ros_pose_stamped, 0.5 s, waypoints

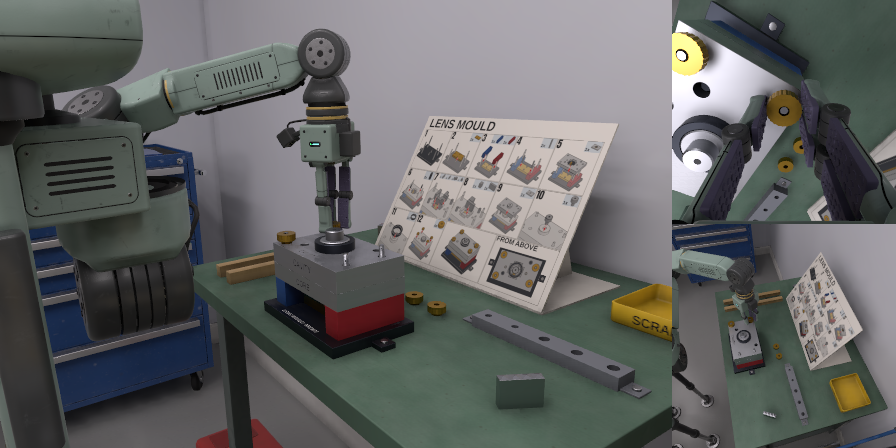R 557 94 984, 0 0 -100, 89 47 0, 26. Base. Camera 76 -605 1188, 56 79 -24, 81 -58 -4
pose: {position: {x: 0.5572, y: 0.0938, z: 0.9840}, orientation: {x: -0.517, y: -0.856, z: 0.001, w: 0.001}}
gripper: {position: 0.0263}
base: {forward: 0.0000, left: 0.0000, turn_left: 0.000}

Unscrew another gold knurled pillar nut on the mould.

pose: {position: {x: 0.5570, y: 0.0939, z: 0.9838}, orientation: {x: -0.492, y: -0.870, z: 0.001, w: 0.000}}
gripper: {position: 0.0364}
base: {forward: 0.0000, left: 0.0002, turn_left: 0.000}
